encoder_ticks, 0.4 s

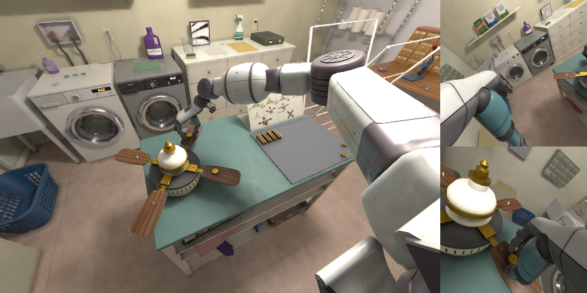R joints 103 41 -108 78 123 -44 -55, 788 -160 122, 1 0 -100, 27 96 0, 30, tips 21 32 153, 34 83 155, 9 84 154. L joints 13 84 46 125 90 -98 31, 454 476 558, 0 0 -100, -100 0 0, 119, tips 21 14 152, 30 -130 154, 6 -130 154. Torso joints 528. Base. Head -25 46. Camera 151 -35 684, 63 -29 -72, -42 -91 0
3219,2512,824,2933,3450,1552,1421,30,21,32,153,34,83,155,9,84,154,2201,3001,2570,3469,3068,934,2396,119,21,14,152,30,-130,154,6,-130,154,528,0,0,2048,1763,2572

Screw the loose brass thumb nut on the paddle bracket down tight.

3166,2381,907,2688,3531,1158,912,30,22,32,153,34,83,155,9,83,154,2201,3001,2570,3468,3068,934,2395,119,21,14,152,30,-130,154,6,-130,154,528,0,0,2048,1764,2572
